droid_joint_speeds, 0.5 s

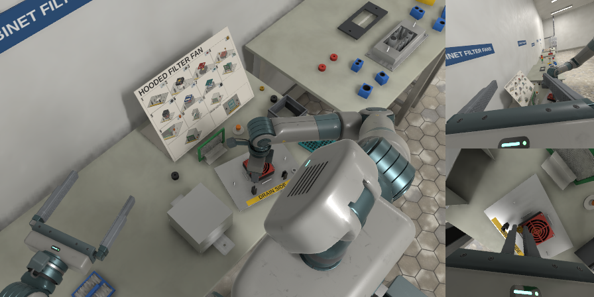R joints 17 49 -43 126 -132 98 24, 397 -290 52, 0 0 -100, 52 -86 0, 17. L joints 14 45 3 137 -79 53 -28, 478 153 478, 37 -93 -7, -93 -36 -9, 128. Torso joints 925. Camera 16 247 1273, 37 -37 -85, -72 -70 -1

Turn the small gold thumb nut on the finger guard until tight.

[0.33, 0.16, -0.46, 0.00, 0.10, -0.23, -1.86, 0.75, 0.00, 0.00, 0.00, 0.00, 0.00, 0.00, 0.00, 0.00, 0.000]
